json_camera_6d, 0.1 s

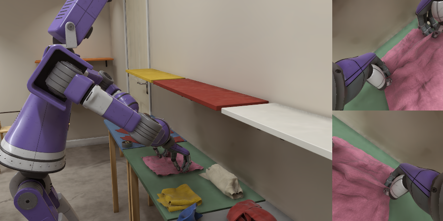R 65 269 1498, 2 98 21, 95 -8 29, 3, tips 15 41 122, 21 57 124, 4 60 124, -13 56 122. L -22 235 1675, 5 97 22, -97 9 -20, 3, tips 16 -40 121, 21 -57 123, 4 -58 123, -13 -57 122. Base. Camera 605, -2 -98 -22
{"right": {"position": [0.065, 0.269, 1.498], "rotation": [-0.297, -0.199, 0.934, 0.955, -0.084, 0.286], "gripper": 0.003, "thumb": [0.015, 0.041, 0.122], "index": [0.021, 0.057, 0.124], "middle": [0.004, 0.060, 0.124], "ring": [-0.013, 0.056, 0.122]}, "left": {"position": [-0.022, 0.235, 1.675], "rotation": [0.220, 0.204, -0.954, -0.974, 0.094, -0.205], "gripper": 0.003, "thumb": [0.016, -0.040, 0.121], "index": [0.021, -0.057, 0.123], "middle": [0.004, -0.058, 0.123], "ring": [-0.013, -0.057, 0.122]}, "base": [0.000, 0.000, 0.000]}

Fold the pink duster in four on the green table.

{"right": {"position": [0.064, 0.263, 1.498], "rotation": [-0.297, -0.199, 0.934, 0.955, -0.083, 0.286], "gripper": 0.000, "thumb": [0.015, 0.043, 0.122], "index": [0.021, 0.055, 0.124], "middle": [0.004, 0.059, 0.124], "ring": [-0.013, 0.056, 0.122]}, "left": {"position": [-0.027, 0.239, 1.677], "rotation": [0.228, 0.204, -0.952, -0.973, 0.082, -0.215], "gripper": 0.003, "thumb": [0.015, -0.040, 0.121], "index": [0.021, -0.056, 0.123], "middle": [0.004, -0.060, 0.124], "ring": [-0.013, -0.057, 0.122]}, "base": [0.000, 0.000, 0.000]}
